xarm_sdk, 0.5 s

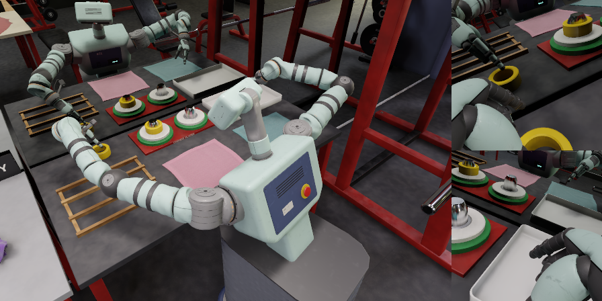R 529 -344 129, 7 49 -87, 99 -15 0, 60, tips 12 -10 103, 12 89 104, 5 37 62. L 786 253 79, -8 -49 -87, -99 15 0, 59, tips 12 11 103, 13 -86 105, 5 -36 62. Base. Camera -308 611 840, 55 -55 -63, -72 -70 -1
right.set_servo_cartesian([529.3, -344.5, 128.9, 180.0, -29.8, 81.4])
right.set_gripper_position(637)
right.move_thumb(12.3, -10.3, 103.2)
right.move_index(12.4, 88.7, 103.9)
right.move_middle(5.2, 36.7, 62.2)
left.set_servo_cartesian([786.2, 252.7, 78.8, -180.0, -29.6, -98.9])
left.set_gripper_position(626)
left.move_thumb(12.5, 10.7, 103.1)
left.move_index(12.8, -86.3, 104.7)
left.move_middle(5.2, -36.2, 62.5)
base.move(0.0, 0.0, 0.0)

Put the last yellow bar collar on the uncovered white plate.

right.set_servo_cartesian([529.3, -344.4, 128.8, 180.0, -29.8, 81.4])
right.set_gripper_position(636)
right.move_thumb(12.0, -10.2, 103.4)
right.move_index(12.5, 88.9, 104.0)
right.move_middle(5.2, 36.7, 62.3)
left.set_servo_cartesian([786.1, 254.1, 31.8, -180.0, -29.6, -98.8])
left.set_gripper_position(628)
left.move_thumb(12.2, 10.4, 103.4)
left.move_index(12.8, -89.0, 103.7)
left.move_middle(5.2, -36.7, 61.9)
